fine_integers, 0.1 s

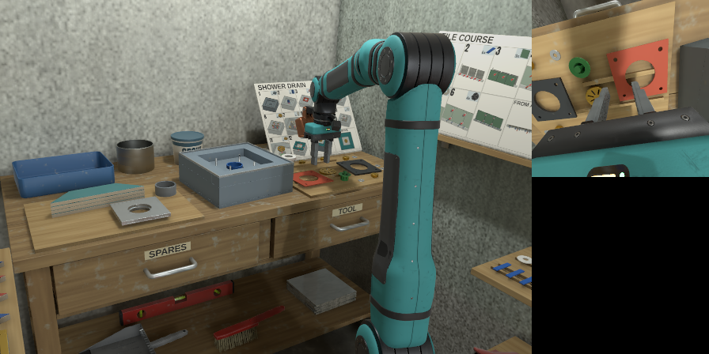R 633 -232 73, 0 0 -100, 0 100 0, 40. Camera -466 682 517, 79 -51 -34, -53 -85 3
63295,-23246,7318,-15,31382,47,3956

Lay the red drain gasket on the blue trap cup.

63280,-23311,6684,-14,31373,42,3956
